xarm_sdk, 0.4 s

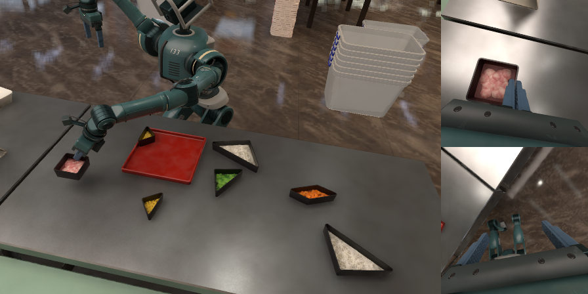R 378 -175 255, 0 0 -100, 0 -100 0, 110. L 688 298 86, 38 -40 -84, -77 -63 -5, 2. Base. Camera 892 1172 837, -54 -54 -65, -75 66 7
right.set_servo_cartesian([377.7, -175.4, 255.1, -180.0, 0.0, 0.0])
right.set_gripper_position(850)
left.set_servo_cartesian([687.6, 298.4, 85.9, -176.3, -33.2, -52.7])
left.set_gripper_position(18)
base.move(0.0, 0.0, 0.0)

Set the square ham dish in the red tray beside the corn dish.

left.set_servo_cartesian([677.0, 299.6, 88.3, -176.3, -33.2, -54.3])
left.set_gripper_position(1)
